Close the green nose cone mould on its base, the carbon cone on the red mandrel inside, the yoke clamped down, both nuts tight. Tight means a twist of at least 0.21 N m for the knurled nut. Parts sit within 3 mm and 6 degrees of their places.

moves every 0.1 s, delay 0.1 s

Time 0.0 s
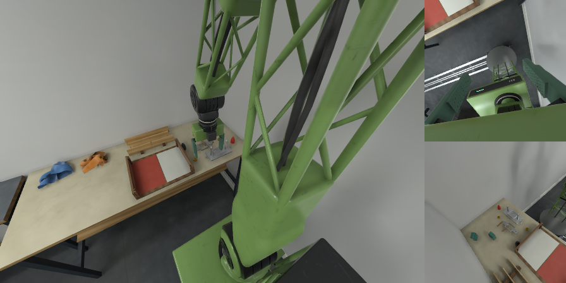C543 R495619356500600500592500539104e522467289

hold
B500500495
B500500483
B500500466
B500500450
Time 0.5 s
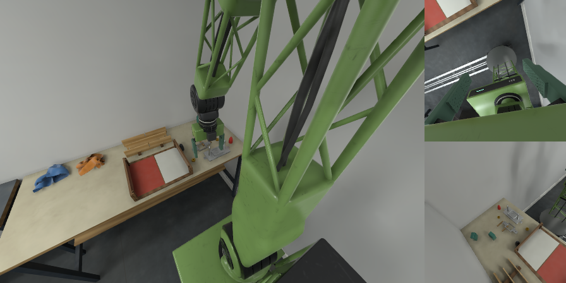C543 R495619356500600500592500539104e523467289

B500500439
B500500433
B500500431
B500500435
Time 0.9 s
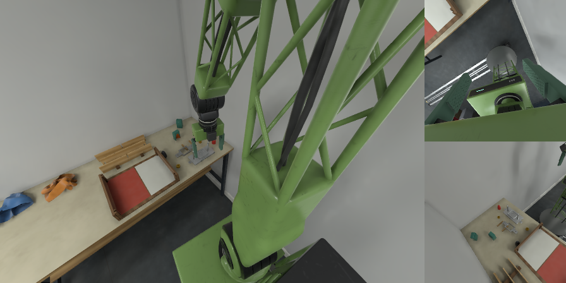C543 R495619356500600500592500539104e522467288

B500500444
B500500457
B500500472
hold
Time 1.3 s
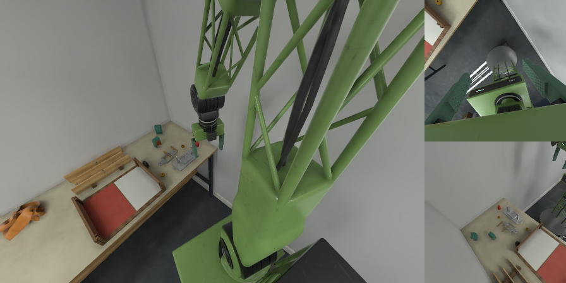C544 R495619356500600500592500539104e522467288

hold
R500497500 B500500500
R500485500
R500474503
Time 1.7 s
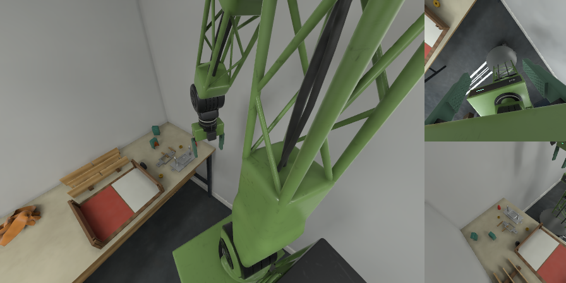C544 R495617356500600500592500539104e524467285

R496481515503499500500
R492498532505498499500
R489515543505497497500
R490524544504497497500
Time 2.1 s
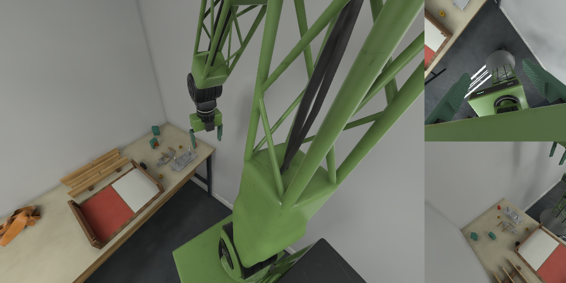C544 R492614368502600505591496541104e521467291

R490529543503497498500
R489531543503497498500
R489531542504497498500
R489531542505497499500
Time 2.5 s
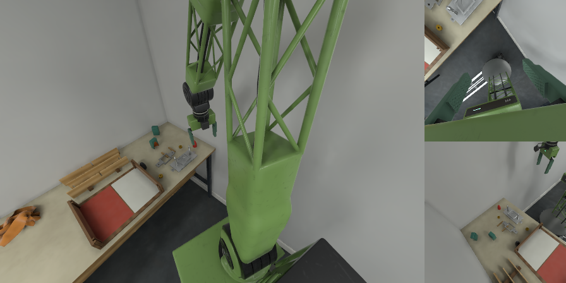C544 R487627386505599509589491545104e511471316

R489531543505496500500
R489531543504496501460
R489531542504497501460
R489531542505497502460
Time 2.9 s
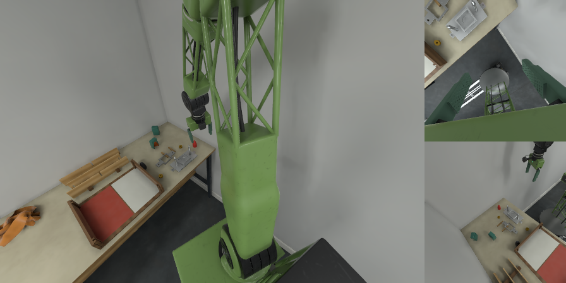C543 R483640404504599515587489549089e502479339

R488531543505497502471
R488530543505497503500
R488531543506497503500
R488531543506497504500
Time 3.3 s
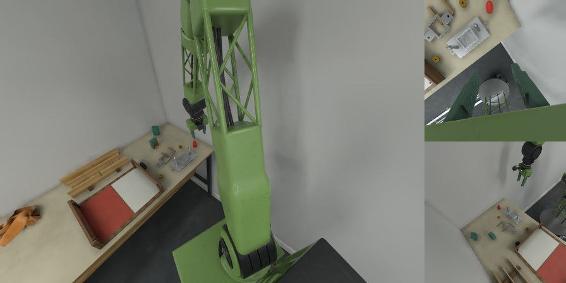C543 R478653422500598522585489552060e496489359

R487530543505497505500
R488530543505496505500
R488530543505496505500
R488530542505497505500
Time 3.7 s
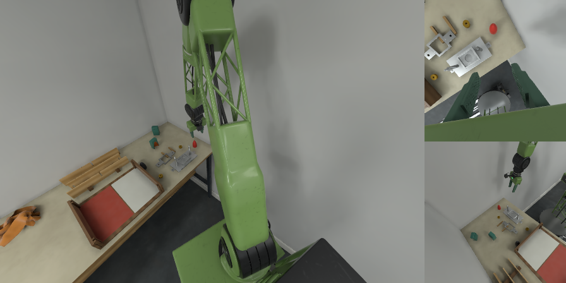C543 R472667440492596528583491555060e493501377

R488531541505497505500
R489533539505497505500
R489536535505497506500
R490539532504497506500
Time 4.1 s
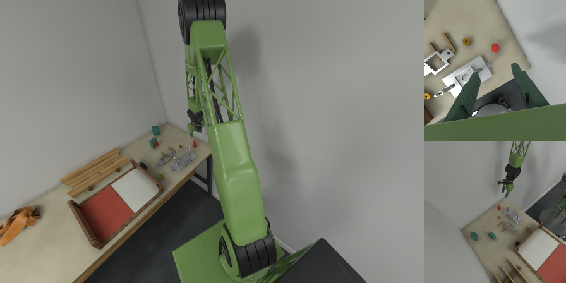C543 R467681456484593534581493558060e490515394

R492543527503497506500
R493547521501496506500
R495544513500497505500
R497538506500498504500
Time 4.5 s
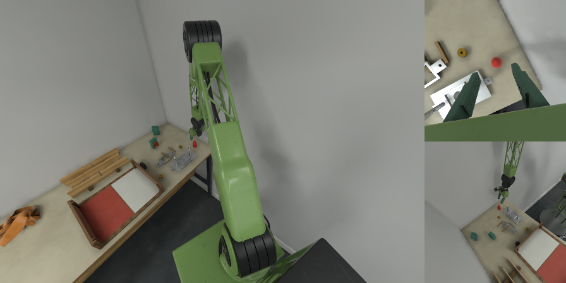C544 R464700465475591534579498562060e489532409

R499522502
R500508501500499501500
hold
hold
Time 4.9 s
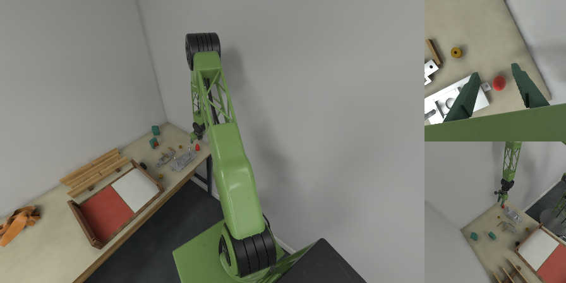C543 R463706466473590534578500563060e489538414

hold
R505499492500503501500
R510499484500507501500
R515499478500510500500
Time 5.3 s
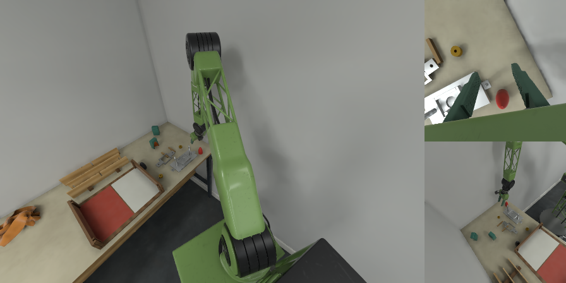C543 R465705463474590535581501559060e490537413

R516499476499511499500
R514499478499510499500
R511499483500507499500
R506500491500504499500
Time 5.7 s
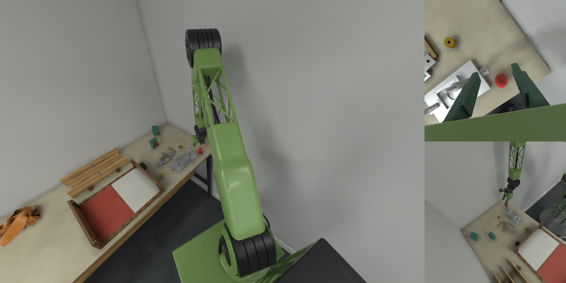C543 R472705454480590538588500547060e490534411

hold
hold
hold
R501498498500505501500
R502496495500511501500
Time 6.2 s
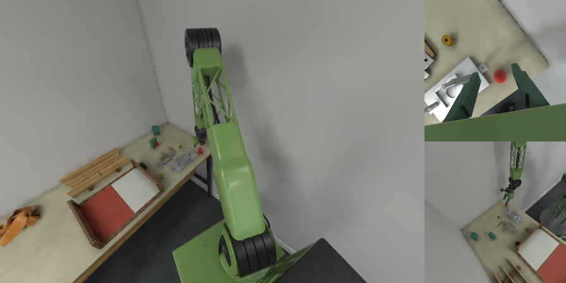C543 R472705453481591538589500545060e489534410

R502495492500515500500
R502496492500516500500
R503497492499516500500
R503498491499516500500
